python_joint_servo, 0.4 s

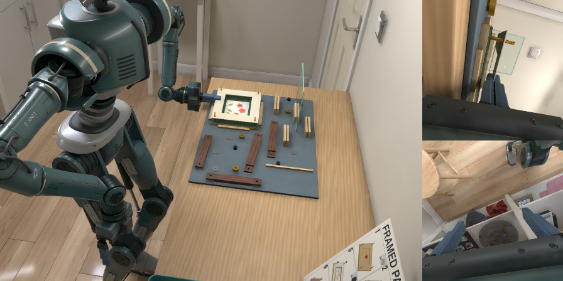R joints 74 86 -125 129 -130 54 -123, 222 -352 16, 0 -1 -100, 1 100 -1, 110. L joints -21 68 -65 101 93 89 -121, 250 418 42, 98 20 0, 0 0 100, 1. Torso joints 460. Base. Camera 693 -1023 1003, -24 75 -61, 94 33 4
right.servo_j([1.284, 1.506, -2.188, 2.254, -2.264, 0.937, -2.141])
right.gripper.move(0.110)
left.servo_j([-0.362, 1.194, -1.131, 1.760, 1.630, 1.550, -2.114])
left.gripper.move(0.001)
torso.move(0.460)
base.move(0.000, 0.000, 0.000)

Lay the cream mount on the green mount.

left.servo_j([-0.358, 1.178, -1.131, 1.739, 1.626, 1.545, -2.107])
left.gripper.move(0.000)
